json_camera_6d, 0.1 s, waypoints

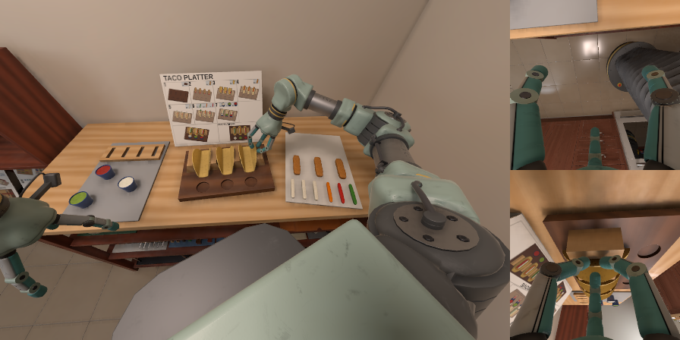R 8 -94 677, -40 61 69, -38 57 -73, 19, tips 0 -17 146, 15 8 146, -16 9 146. L -400 160 366, 0 64 77, 88 -37 31, 142, tips 0 82 147, 71 -41 147, -71 -41 147. Base. Head -29 50. Camera 554, 0 -64 -77
{"right": {"position": [0.008, -0.094, 0.677], "rotation": [0.833, 0.554, -0.006, -0.384, 0.569, -0.727], "gripper": 0.019, "thumb": [0.000, -0.017, 0.146], "index": [0.015, 0.008, 0.146], "middle": [-0.016, 0.009, 0.146]}, "left": {"position": [-0.400, 0.160, 0.366], "rotation": [-0.483, -0.675, 0.557, 0.875, -0.372, 0.308], "gripper": 0.142, "thumb": [0.000, 0.082, 0.147], "index": [0.071, -0.041, 0.147], "middle": [-0.071, -0.041, 0.147]}, "base": [0.000, 0.000, 0.000], "head": [-0.502, 0.878]}

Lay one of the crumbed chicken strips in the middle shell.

{"right": {"position": [0.012, -0.105, 0.663], "rotation": [0.833, 0.554, -0.006, -0.384, 0.569, -0.728], "gripper": 0.020, "thumb": [0.000, -0.017, 0.147], "index": [0.015, 0.008, 0.146], "middle": [-0.015, 0.009, 0.147]}, "left": {"position": [-0.400, 0.160, 0.366], "rotation": [-0.483, -0.676, 0.556, 0.876, -0.372, 0.308], "gripper": 0.142, "thumb": [0.000, 0.082, 0.147], "index": [0.071, -0.041, 0.147], "middle": [-0.071, -0.041, 0.147]}, "base": [0.000, -0.001, 0.000], "head": [-0.493, 0.879]}
